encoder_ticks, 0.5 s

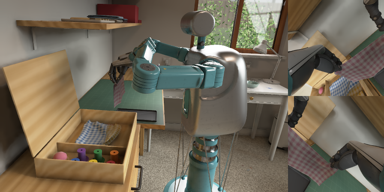R joints 111 34 -84 125 51 -94 87, 520 -92 249, 26 0 -97, 97 0 26, 0, tips 13 37 125, 24 46 124, 9 50 126. L joints 101 32 -74 125 46 -101 81, 520 92 248, 26 0 -97, -97 0 -26, 0, tips 16 -39 125, 25 -51 126, 8 -52 126. Torso joints 236. Base. Camera 329 1143 532, 4 -95 -32, -100 -6 4
3306,2435,1093,3469,2629,974,3042,0,13,37,125,24,46,124,9,50,126,3196,2414,1209,3466,2575,901,2974,0,16,-39,125,25,-51,126,8,-52,126,236,0,0,2048

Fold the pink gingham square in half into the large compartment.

3305,2438,1093,3470,2629,976,3041,0,17,58,118,21,39,121,6,40,121,3197,2412,1208,3465,2575,900,2975,0,17,-59,118,21,-40,122,6,-42,121,236,-1,130,2049
